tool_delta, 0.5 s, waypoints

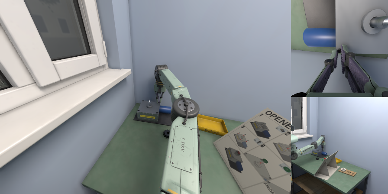R 108 432 670, 1 100 5, -98 0 19, 8. Base. Camera 535, 0 51 86, 100 0 0

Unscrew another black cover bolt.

R500501501500500474508
